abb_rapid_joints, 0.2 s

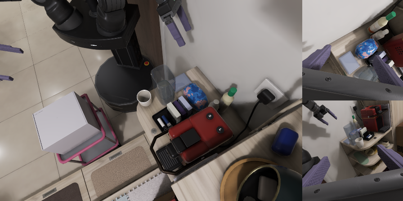R joints 56 54 71 94 5 70 94, 484 -51 292, -21 94 -27, 98 18 -13, 110. L joints 47 -40 -9 139 -39 34 -124, 192 559 257, 20 52 -83, 98 -3 21, 98. Torso joints 507. Camera 687 636 733, -37 -23 -90, -29 95 -13
T_ROB_R: MoveAbsJ [55.5,53.6,71.2,94.2,5.1,70.5,94.5], vmax, fine, tool0;
T_ROB_R: g_MoveTo 110.0;
T_ROB_L: MoveAbsJ [47.3,-39.8,-8.7,138.8,-38.8,34.4,-123.9], vmax, fine, tool0;
T_ROB_L: g_MoveTo 97.8;
Set_torso [507.0];

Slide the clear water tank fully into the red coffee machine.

T_ROB_R: MoveAbsJ [55.5,53.6,71.1,94.1,5.1,70.5,94.4], vmax, fine, tool0;
T_ROB_L: MoveAbsJ [50.9,-38.7,-5.4,138.7,-32.3,31.3,-107.7], vmax, fine, tool0;
T_ROB_L: g_MoveTo 81.8;
